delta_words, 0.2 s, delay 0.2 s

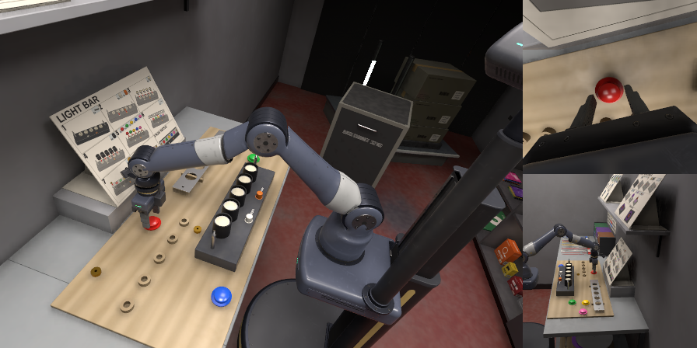R -222 746 622, 0 100 0, 20 -1 98, 54. Base. Camera 795, 11 63 77, 99 -17 0

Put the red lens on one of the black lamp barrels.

R down 13 B500500500
